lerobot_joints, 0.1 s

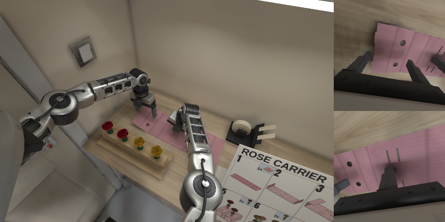R joints 80 -3 -91 26 -82 65 28, 624 2 17, 14 30 -94, -1 -95 -30, 0. L joints 91 9 -117 29 119 -77 16, 620 167 53, -1 -8 -100, -1 -100 8, 94. Torso joints 402. Camera 227 -150 655, 57 29 -77, 47 -88 2
{"right_j1.pos": 79.7, "right_j2.pos": -3.2, "right_j3.pos": -91.0, "right_j4.pos": 26.5, "right_j5.pos": -82.1, "right_j6.pos": 65.3, "right_j7.pos": 28.2, "right_grip.pos": 0, "left_j1.pos": 90.9, "left_j2.pos": 9.0, "left_j3.pos": -116.7, "left_j4.pos": 29.0, "left_j5.pos": 119.0, "left_j6.pos": -77.5, "left_j7.pos": 15.5, "left_grip.pos": 85, "t1.pos": 401.5}

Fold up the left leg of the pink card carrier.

{"right_j1.pos": 79.0, "right_j2.pos": -3.9, "right_j3.pos": -90.9, "right_j4.pos": 25.2, "right_j5.pos": -81.9, "right_j6.pos": 64.9, "right_j7.pos": 27.4, "right_grip.pos": 0, "left_j1.pos": 88.2, "left_j2.pos": 8.4, "left_j3.pos": -115.6, "left_j4.pos": 26.0, "left_j5.pos": 118.8, "left_j6.pos": -76.4, "left_j7.pos": 13.3, "left_grip.pos": 85, "t1.pos": 401.3}
